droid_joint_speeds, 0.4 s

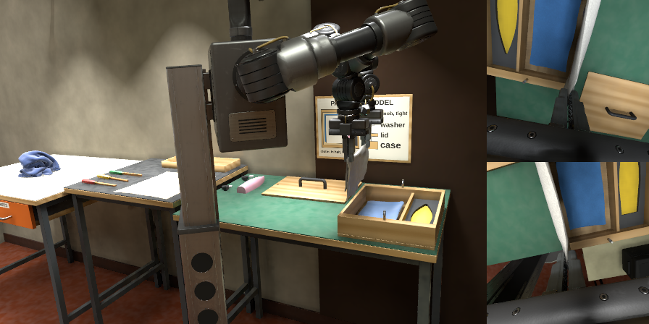R joints 106 -4 -105 120 -69 6 158, 357 4 237, 0 0 -100, 81 -58 0, 4. L joints 109 23 -117 113 -66 9 52, 481 177 236, 0 0 -100, -81 58 0, 4. Torso joints 823. Base. Camera -69 -1163 535, 8 97 -23, 99 -10 -7

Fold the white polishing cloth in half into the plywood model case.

[0.00, -0.01, 0.00, -0.01, 0.00, 0.00, 0.00, 1.00, 0.00, 0.01, 0.00, 0.00, 0.00, 0.00, 0.00, 0.99, 0.000, 0.000, 0.000, 0.000]
